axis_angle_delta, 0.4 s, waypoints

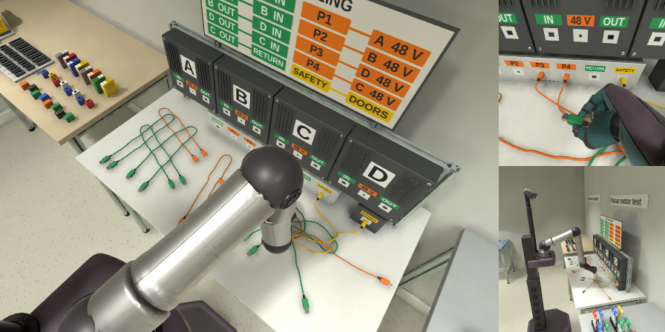R 571 -3 874, 15 56 -82, 97 -23 2, 1, tips 16 38 123, 15 64 125, 6 45 63, -10 43 56, -22 42 51. Base. Camera 155 -194 1760, 46 32 -83, 60 -80 3

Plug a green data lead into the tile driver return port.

position: 2.5 -0.9 0.4; rotation: -0.02 -0.02 -1.00 29.6; gripper: 0.0; thumb: 0.2 2.2 -1.0; index: 0.4 -2.3 -0.9; middle: 0.0 0.0 0.0; ring: 0.0 0.0 0.0; little: 0.0 0.0 0.0
